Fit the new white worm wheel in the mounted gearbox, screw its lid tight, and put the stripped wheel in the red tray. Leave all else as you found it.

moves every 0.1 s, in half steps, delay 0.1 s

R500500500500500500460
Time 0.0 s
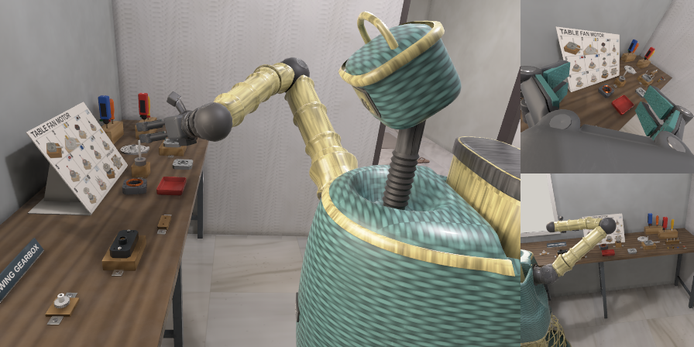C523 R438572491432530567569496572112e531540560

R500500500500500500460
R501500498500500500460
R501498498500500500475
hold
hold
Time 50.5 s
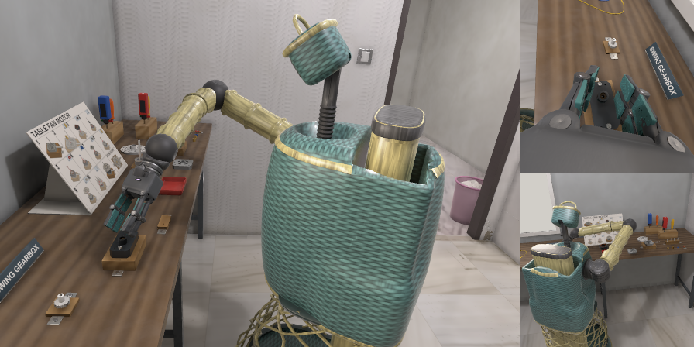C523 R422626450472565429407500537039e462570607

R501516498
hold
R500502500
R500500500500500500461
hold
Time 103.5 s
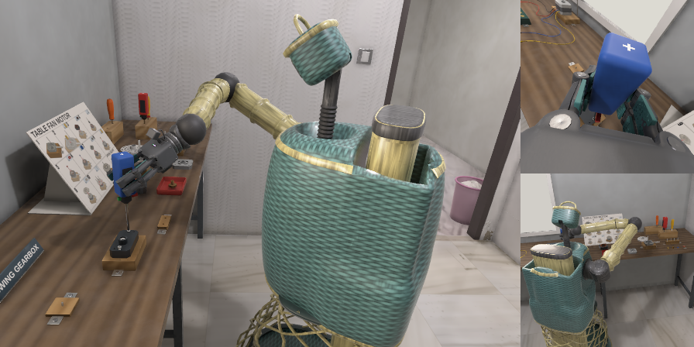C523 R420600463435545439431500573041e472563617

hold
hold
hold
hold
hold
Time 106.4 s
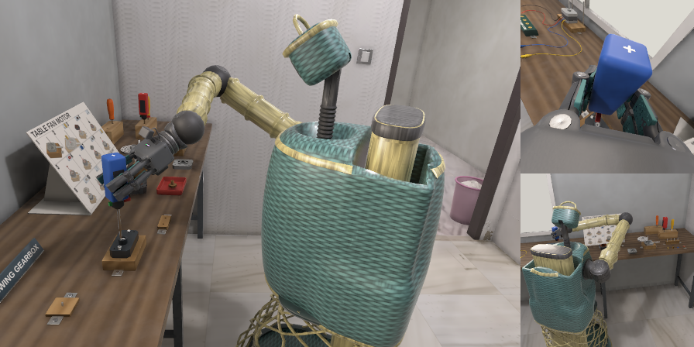C523 R421594445436546439431501573041e464555599

hold
R501500503
hold
hold
hold
R499508491
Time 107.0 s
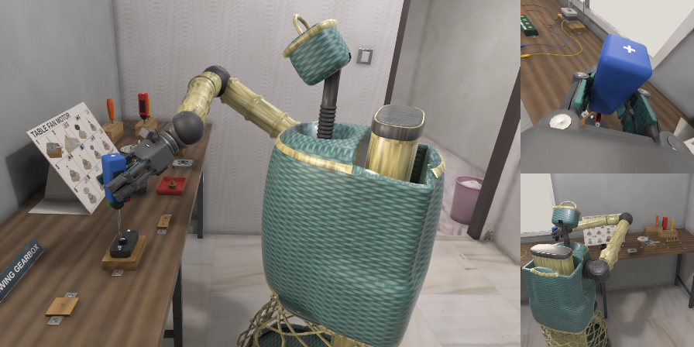C523 R421594445436546439431501573041e464555600

R497516484502500501500
R498520487
R500516494
R503514499
R500512500
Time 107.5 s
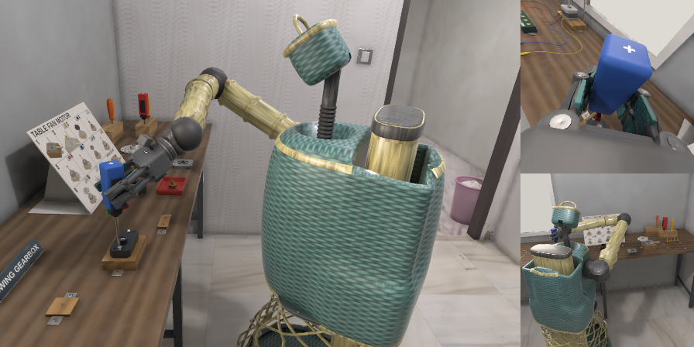C523 R421598443436547439431500573041e461557597

R500514500
R500518500
R498520499
hold
R497518497503500499500
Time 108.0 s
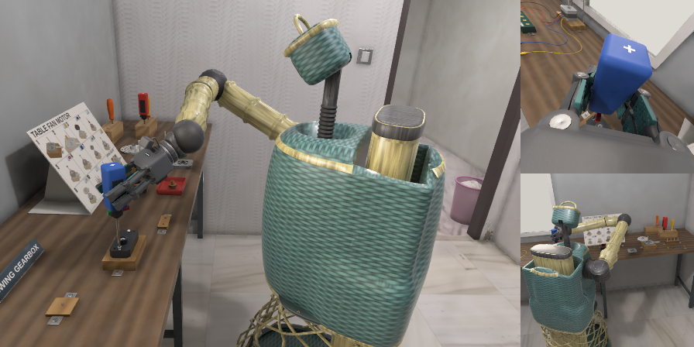C523 R421599443435546439431500573041e461558597

hold
hold
hold
R498518499
R498520499
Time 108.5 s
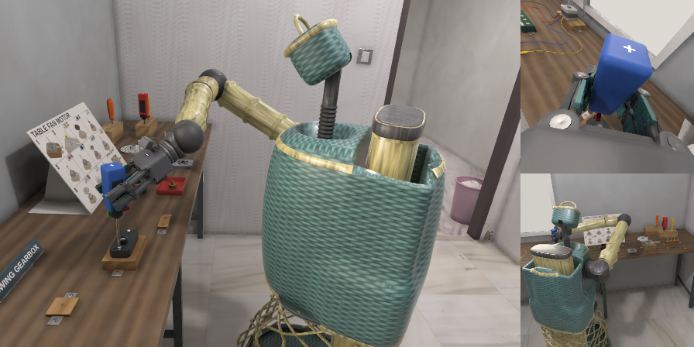C523 R421599443435546439431500573041e461558597

hold
hold
R497520497
hold
R496520499
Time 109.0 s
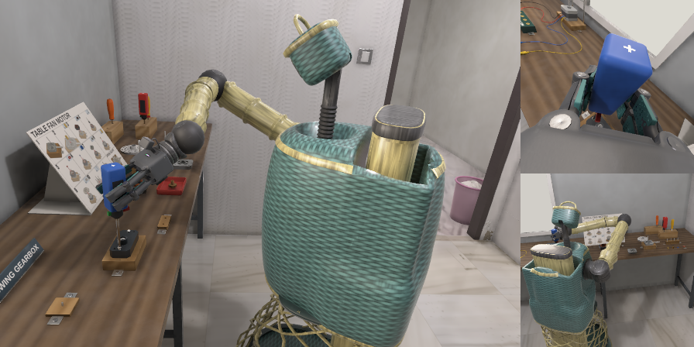C523 R421599443435546439431500573041e461558597

R496520499
hold
R497522497
hold
hold
